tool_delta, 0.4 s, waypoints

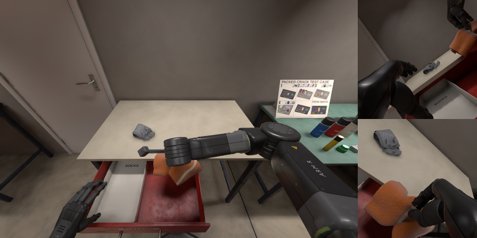R -20 468 304, 0 100 0, -1 0 100, 6, tips 20 32 125, 21 54 127, 4 52 128, -13 47 122, -28 49 109. L -295 521 158, 14 67 73, -13 74 -66, 96, tips 15 12 123, 21 -105 124, 4 -106 126, -13 -107 121, -28 -104 102. Base. Camera 712, 0 63 78, 100 0 0

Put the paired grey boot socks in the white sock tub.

R520455566499500500494t502545476i497471485m501483490r500500500l500500500 L480422561482505505500t500500500i500500501m500500500r500500500l500500500 B500500500
